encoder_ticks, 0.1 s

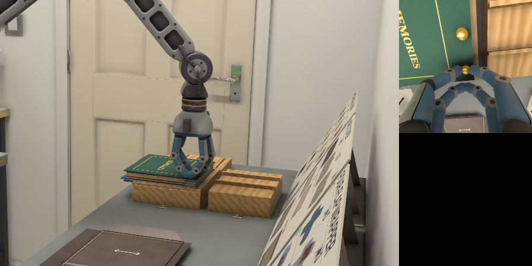R joints 68 43 96 0 40 26, 481 -550 909, 0 0 -100, -7 -100 0, 11, tips 18 -13 146, 18 14 146, -18 4 145, -18 -5 145. Torso joints 461. Camera -889 -939 1304, 94 26 -21, 27 -96 4
2821,2542,3144,2051,2507,2343,11,18,-13,146,18,14,146,-18,4,145,-18,-5,145,461

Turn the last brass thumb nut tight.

2819,2539,3147,2051,2506,2418,0,19,15,130,18,-25,120,-18,-33,117,-18,32,118,461
